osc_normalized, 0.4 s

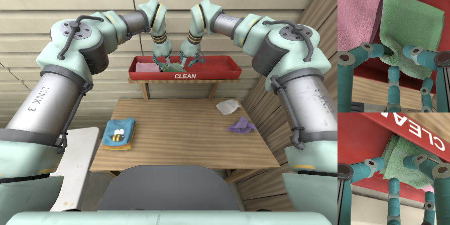R 722 -91 410, 40 12 -91, -4 99 11, 32, tips 0 -24 147, 22 11 147, -21 12 147. L 724 18 413, 40 -13 -91, 76 -50 40, 32, tips 0 24 147, 21 -12 147, -21 -12 147. Base. Head 0 48. Camera 108 0 700, 66 0 -75, 0 -100 0

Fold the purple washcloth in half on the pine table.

[-0.042, -0.024, 0.195, 0.000, 0.026, 0.013, 0.54, 0.000, 0.000, 0.000, 0.000, 0.000, 0.000, 0.000, 0.000, 0.000, -0.044, 0.026, 0.195, 0.000, 0.034, 0.002, 0.54, 0.000, 0.000, 0.000, 0.000, 0.000, 0.000, 0.000, 0.000, 0.000, 0.000, 0.000, 0.000, 0.000, 0.000]
